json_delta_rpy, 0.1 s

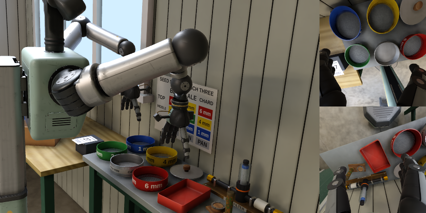R 457 -164 240, 0 0 -100, 0 100 0, 126, tips 0 -75 145, 23 74 147, 0 74 147, -23 74 147. L 454 270 235, 8 0 -100, -7 -100 0, 126, tips 0 94 131, 23 -96 133, 0 -96 133, -23 -96 133. Base. Camera -156 -1244 720, 43 87 -26, 90 -43 6

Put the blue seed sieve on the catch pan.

{"right": {"position": {"x": 0.1, "y": 0.3, "z": 0.0}}, "left": {"position": {"x": 5.4, "y": 7.5, "z": -20.2}, "rotation": {"roll": -0.5, "pitch": -1.2, "yaw": -0.9}}}
